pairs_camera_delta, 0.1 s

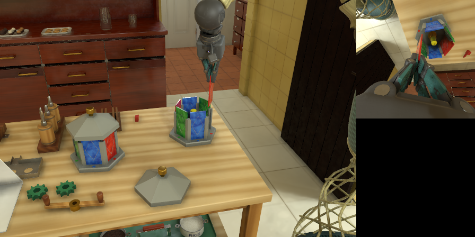R 117 -153 1041, 12 64 76, -95 -14 27, 3. Camera 641, 0 -87 -50

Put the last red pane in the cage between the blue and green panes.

position x=+0 y=+1 z=+3 rotation rx=-0.9 ry=-0.3 rz=+0.6 grip=-3
